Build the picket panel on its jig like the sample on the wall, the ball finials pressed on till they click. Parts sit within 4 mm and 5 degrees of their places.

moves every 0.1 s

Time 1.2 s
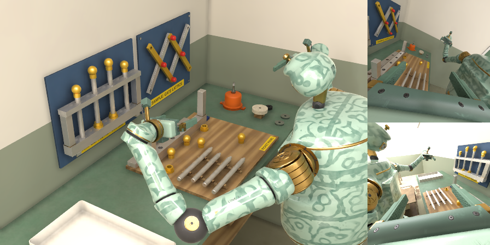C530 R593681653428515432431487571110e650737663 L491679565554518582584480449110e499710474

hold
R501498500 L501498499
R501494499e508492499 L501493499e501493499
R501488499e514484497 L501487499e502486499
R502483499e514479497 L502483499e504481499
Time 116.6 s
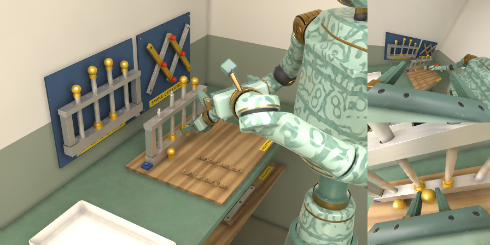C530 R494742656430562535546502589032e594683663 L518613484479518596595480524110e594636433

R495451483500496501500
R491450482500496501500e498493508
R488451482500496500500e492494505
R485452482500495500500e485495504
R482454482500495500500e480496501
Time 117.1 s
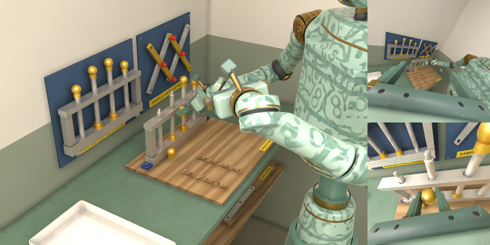C530 R488716646427562529538502592032e592679667 L518613484479518596595480524110e594636433

R477456482500495500500
R472460483500496500500
R468471484500496500500
R466481487500496500500
R470492492500496501500
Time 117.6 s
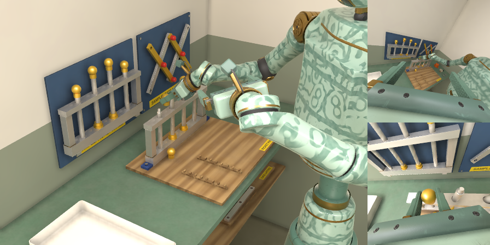C530 R471699638425561524531501595032e575677663 L518613484479518596595480524110e594636433

R477501496499497501500
R487505499
R496505500
R500503500
hold
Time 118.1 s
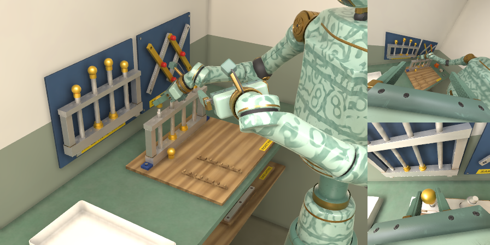C530 R466701637424561521529502596032e570677661 L518613484479518596595480524110e594636433

hold
R500500500
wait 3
R501501501
R501502501500501501500
R500504500
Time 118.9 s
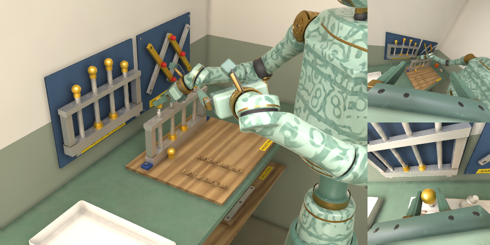C530 R466702637424561522530502595032e571677661 L518613484479518596595480524110e594636433

R500505499499501501500
R500504500
R501505500
R501505500
R501505500
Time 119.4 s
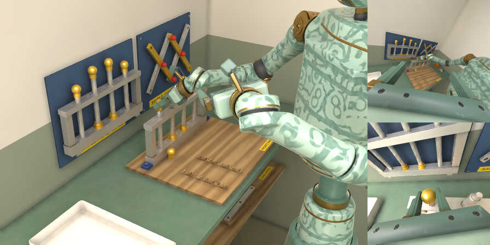C530 R466705637423560522530503595032e571678661 L518613484479518596595480524110e594636433

R500505500
R500505500
R500505500
R501505500
R501506500
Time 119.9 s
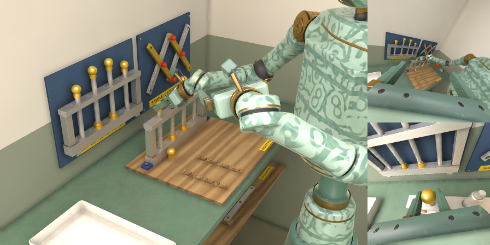C530 R466707637423560522530504595032e571678660 L518613483479518596595480524110e594636433

R500508501
R499511501e501504496
R499513501
R500515501
R500517501
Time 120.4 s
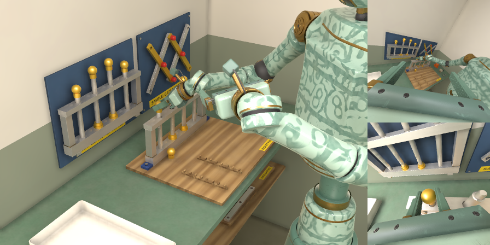C530 R466707637422558523530504595031e572679659 L519613483479518596595480524110e594636433

hold
hold
R501509501
R502502501499500496521
R501500501
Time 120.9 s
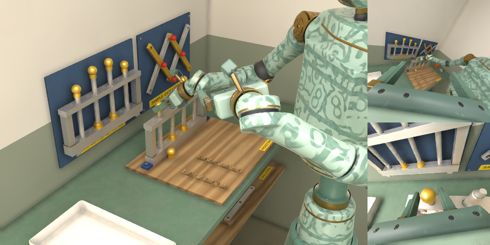C530 R466708637423560522530504595052e572679660 L518613484479518596595480524110e594636433

hold
hold
R502498499
R505493499
R509488497
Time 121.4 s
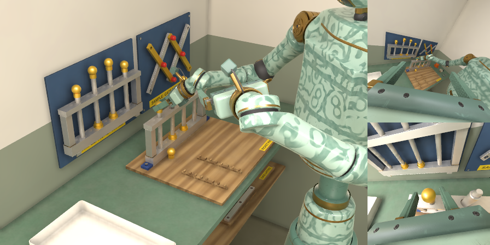C530 R468706637424561522530504595052e572678660 L518613484479518596595480524110e594636433

R516492494500502500500
R522502492501504500500
R525520490501505500500
R524536490500506499500
R520546493500506499500
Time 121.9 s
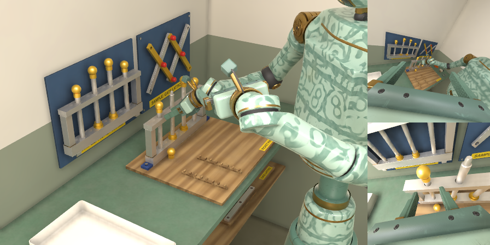C530 R480715632426561529539503592052e580684657 L518613484479518596595480524110e594636433

R516550495501506500500
R512551496501506500500
R508550498500506499500
R503543500500505499500
R499534502500504500500
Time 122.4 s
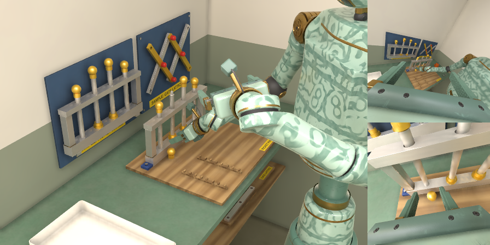C530 R484742631430561537548502588052e583690648 L518613484479518596595480524110e594636433

R498522502500502500500
R499511501
R500504501
R500502501
hold
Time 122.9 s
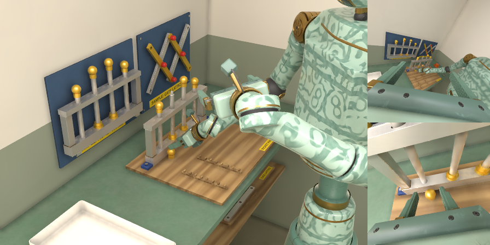C530 R483747632431561538549502587052e581690645 L518613484479518596595480524110e594636433

hold
hold
R497506502
R493513504
R490518505
R490519505
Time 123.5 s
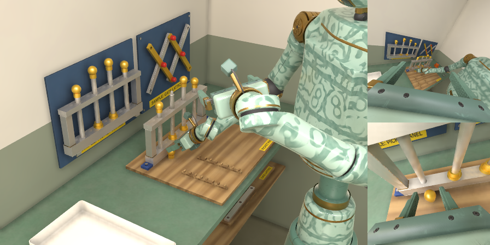C530 R480752633431562538549502587052e578690643 L518613484479518596595480524110e594636433

R493517504
R496514503
R498509501
R499505500
hold
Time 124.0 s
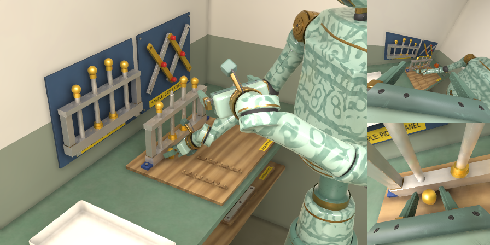C530 R477759634431561538549502587052e573690640 L518613484479518596595480524110e594636433

R500500501
R500500501500500500460
R500500500500501500460
R500500500500500500460
R500500500500500500490
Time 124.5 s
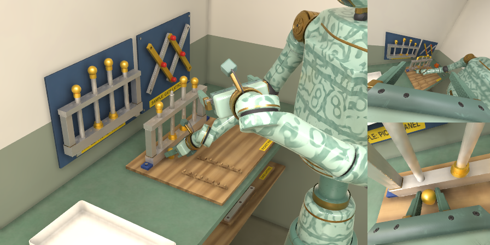C530 R477759634431562538549502587032e573690639 L518613484479518596595480524110e594636433

R501500500500500500490
R501500500500500500490
hold
hold
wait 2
R502488500
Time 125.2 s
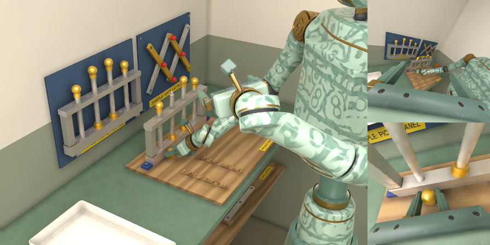C530 R478758634431562538550502587032e573690639 L518613484479518596595480524110e594636433

R503474500
R505463501
R507455502500499500500
R508450503
R508448505e514496516
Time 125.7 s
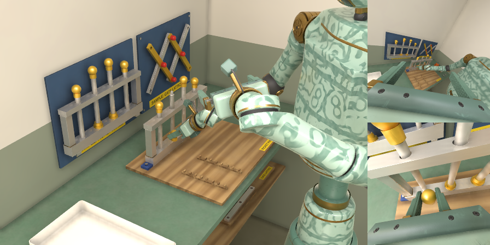C530 R481735635431562537548502588032e580688650 L518613484479518596595480524110e594636433

R507448507e511495514
R506448509500499500500e507493515
R505447512
R503448515501499500500
R501450518
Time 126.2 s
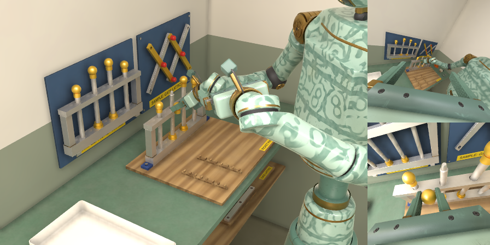C530 R484707642430562536546501589032e584684658 L518613484479518596595480524110e594636433

R498451521500499501500
R493458525
R490469527
R489482525500500500500
R490494519
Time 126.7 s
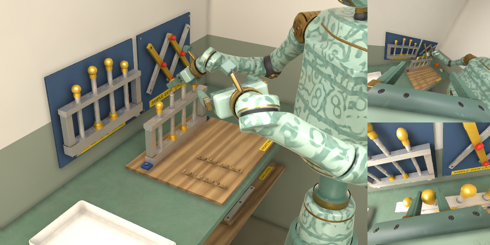C530 R479690655429562535545501589032e581676667 L518613484479518596595480524110e594636433

R494500511
R498502505
R500503501
R500502500
R500501500500499500500
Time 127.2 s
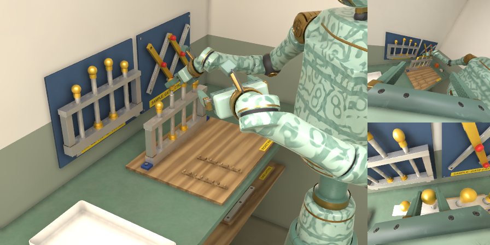C530 R478691657429561535545501589032e580675668 L518613484479518596595480524110e594636433

hold
hold
hold
R501501500
R501503500501500501500e502503498
R500504500e503504498
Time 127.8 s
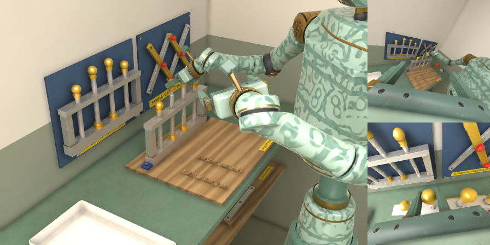C530 R478692657429561535545501590032e581675669 L518613484479518596595480524110e594636433

R500505500e502502499
R501505500e502501500
R501505501e502501500
R500505501e502501499
R500505500
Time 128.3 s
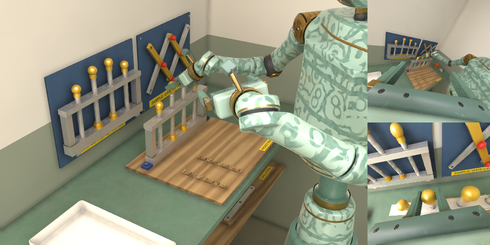C530 R478695657429561535545501590032e582676668 L518613484479518596595480524110e594636433

R500505499
R501505500
R500504500
R500505500
R500507500
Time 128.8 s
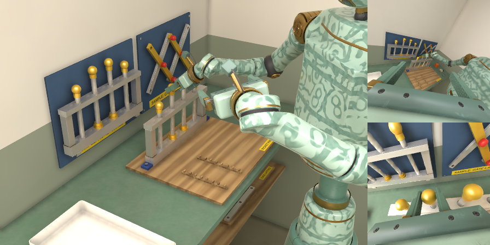C530 R478697657428560535545501590032e582676668 L518613483479518596595480524110e594636433

R500510501
R500512501
R500514501
R499516501
R499517501
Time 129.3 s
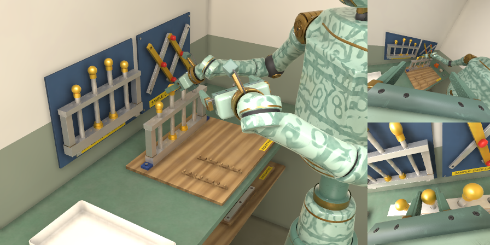C530 R478697657427558536545501589032e583676668 L518613483479518596595480524110e594636433

hold
hold
R500509501
R501502501498500497520
R500501501
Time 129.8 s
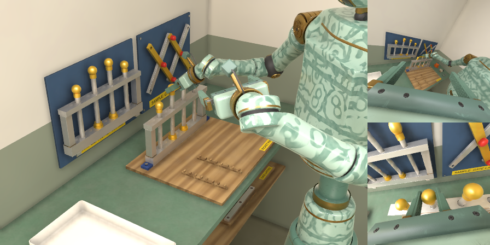C530 R478697657428560535545501589032e583676668 L518613484479518596595480524110e594636433

hold
R501500500500500499500
hold
hold
hold
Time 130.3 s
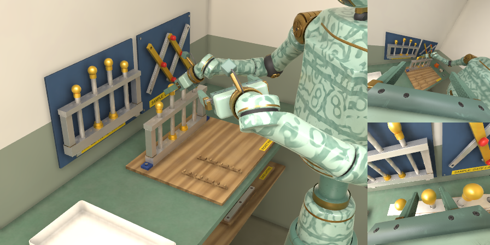C530 R478697657428560535545501590052e582676668 L518613484479518596595480524110e594636433

hold
R501498499
R504493498
R507487496
R514484493
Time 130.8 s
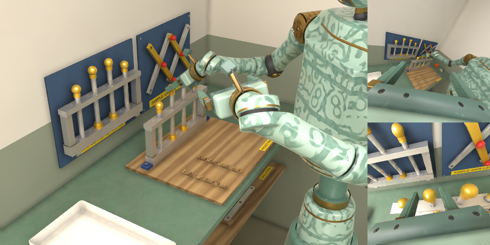C530 R480694655428560535545501590052e583676668 L518613484479518596595480524110e594636433

R522484490500500500518
R529487485
R534490482500500500540e519511493
R536492482500500500540
R532494484
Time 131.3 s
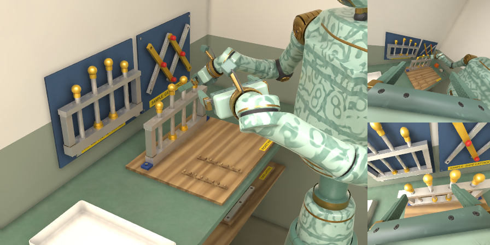C530 R498687647428560535544501590110e592680667 L518613484479518596595480524110e594636433

R523497488
R514499493
R507499497
R504500498
hold
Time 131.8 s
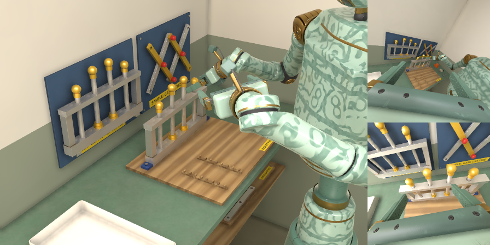C530 R503687644428560535544501590110e596682665 L518613484479518596595480524110e594636433

hold
hold
hold
hold
hold
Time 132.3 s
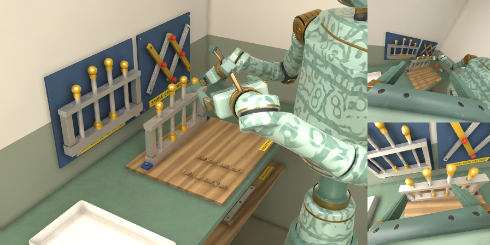C530 R503687644428560535544501590110e596682665 L518613484479518596595480524110e594636433

hold
hold
hold
hold
hold
